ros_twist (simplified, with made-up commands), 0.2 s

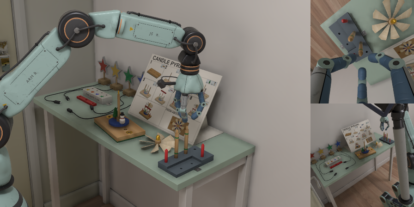R 513 -272 158, 0 1 -100, 89 46 1, 28, tips 0 -22 146, 19 11 147, -19 11 146. Base. Camera -440 -1146 724, 63 68 -38, 74 -67 2

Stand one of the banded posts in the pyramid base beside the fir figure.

twist: {linear: {x: 0.001, y: -0.011, z: -0.048}, angular: {x: -0.01, y: 0.02, z: -0.02}}
gripper: {position: 0.028}
thumb: {thumb_x: 0.000, thumb_y: 0.000, thumb_z: 0.000}
index: {index_x: 0.000, index_y: 0.000, index_z: 0.000}
middle: {middle_x: 0.000, middle_y: 0.000, middle_z: 0.000}
cmd_vel: {linear: {x: 0.000, y: 0.000}, angular: {z: 0.00}}
